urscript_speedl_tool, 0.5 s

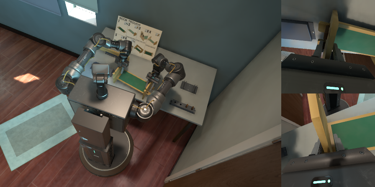R 225 1508 852, -30 81 -50, -87 -1 50, 36. L -25 1494 993, -16 93 -32, 87 -2 -50, 32. Base. Camera 1569, 9 88 46, 99 -10 0

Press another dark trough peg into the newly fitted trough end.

speedl(in_tool([0.001, -0.012, -0.121, -0.03, 0.00, 0.04]), a=5) # right
rq_move(172) # right
speedl(in_tool([0.001, -0.001, -0.139, -0.01, 0.02, 0.06]), a=5) # left
rq_move(181) # left
set_base([0.000, 0.000, 0.000])
